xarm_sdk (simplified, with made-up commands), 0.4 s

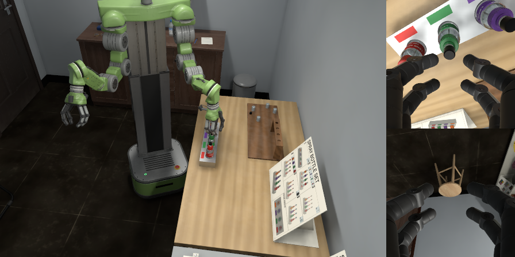R 522 -470 288, 43 -26 -87, 52 85 0, 40, tips 18 -28 146, 18 28 147, -18 28 146, -18 -28 146. L 622 218 160, 10 11 -99, -60 80 3, 29, tips 18 22 147, 18 -23 146, -18 -22 147, -18 22 146. Base. Camera 1798 -293 1254, -72 24 -65, 30 95 2
right.set_servo_cartesian([521.8, -470.0, 288.3, 179.8, 29.9, 148.4])
right.set_gripper_position(270)
right.move_thumb(18.4, -28.0, 146.5)
right.move_index(18.4, 28.1, 146.6)
right.move_middle(-18.4, 28.5, 146.3)
right.move_ring(-18.4, -28.1, 146.3)
left.set_servo_cartesian([622.1, 218.1, 160.4, 178.5, 8.3, -143.6])
left.set_gripper_position(196)
left.move_thumb(18.5, 22.5, 146.8)
left.move_index(18.4, -22.6, 146.2)
left.move_middle(-18.4, -21.9, 146.7)
left.move_ring(-18.4, 22.0, 146.5)
base.move(0.0, 0.0, 0.0)

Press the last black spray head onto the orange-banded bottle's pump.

right.set_servo_cartesian([521.7, -470.0, 288.3, 179.8, 29.9, 148.4])
right.set_gripper_position(273)
right.move_middle(-18.4, 28.3, 146.3)
right.move_ring(-18.4, -27.9, 146.3)
left.set_servo_cartesian([622.6, 217.2, 205.8, 178.5, 8.3, -143.6])
left.move_thumb(18.5, 22.3, 146.8)
left.move_index(18.4, -23.1, 146.4)
left.move_middle(-18.4, -21.6, 146.3)
left.move_ring(-18.4, 22.3, 146.5)
base.move(0.0, 0.2, 0.0)
